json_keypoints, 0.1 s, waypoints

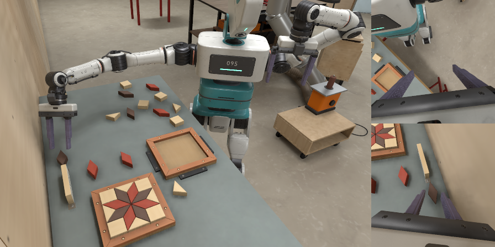R 555 -661 928, 50 7 -86, 14 -99 0, 52. L 316 198 1172, 0 0 -100, 0 100 0, 128. Base. Camera 1266 -131 1657, -79 -5 -62, -9 99 4
{"right": {"points": [495.0, -669.6, 1032.3, 549.6, -625.7, 928.4, 559.6, -696.8, 928.5]}, "left": {"points": [315.8, 198.2, 1291.5, 315.8, 272.2, 1171.5, 315.8, 124.2, 1171.6]}, "base": [0.0, 0.0, 0.000]}

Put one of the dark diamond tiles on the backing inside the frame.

{"right": {"points": [495.3, -670.2, 1027.4, 549.3, -625.6, 923.6, 560.1, -696.6, 923.6]}}
